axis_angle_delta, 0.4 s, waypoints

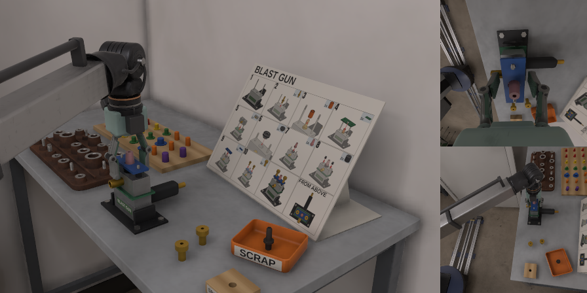R 866 506 108, 0 0 -100, 100 -1 0, 56. Camera 447 -315 522, 58 72 -37, 78 -63 1

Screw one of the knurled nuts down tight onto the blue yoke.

position: 0.1 -0.3 6.2; rotation: 0.01 -0.01 1.00 4.0
